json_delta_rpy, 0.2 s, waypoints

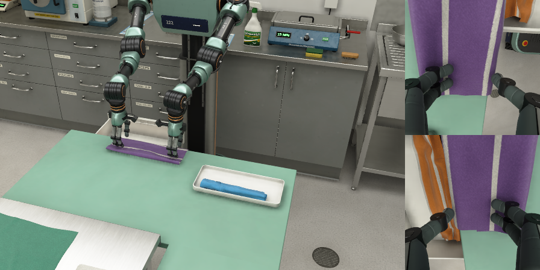R 631 -109 870, -6 2 -100, 100 0 -6, 54, tips 0 -36 145, 12 35 147, -12 35 147. L 634 133 870, -6 -2 -100, -100 0 6, 56, tips 0 37 145, 12 -36 147, -12 -37 146. Base. Camera 1987 641 1884, -80 -24 -55, -29 96 1

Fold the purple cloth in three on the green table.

{"right": {"position": {"x": 0.5, "y": -0.2, "z": -1.4}, "rotation": {"roll": 0.1, "pitch": 0.2, "yaw": 0.0}, "grip": 0.44, "thumb": {"thumb_x": 0.0, "thumb_y": -0.2, "thumb_z": 0.0}, "index": {"index_x": 0.0, "index_y": -0.4, "index_z": 0.1}, "middle": {"middle_x": 0.0, "middle_y": 2.3, "middle_z": 0.7}}, "left": {"position": {"x": 0.3, "y": 0.3, "z": -1.3}, "rotation": {"roll": 0.0, "pitch": 0.2, "yaw": 0.0}, "grip": 0.45, "thumb": {"thumb_x": 0.0, "thumb_y": 0.1, "thumb_z": -0.1}, "index": {"index_x": 0.0, "index_y": 0.3, "index_z": 0.0}, "middle": {"middle_x": 0.0, "middle_y": -1.7, "middle_z": 0.2}}, "base": {"forward": 5.8, "left": 0.0, "turn_left": 0.0}}
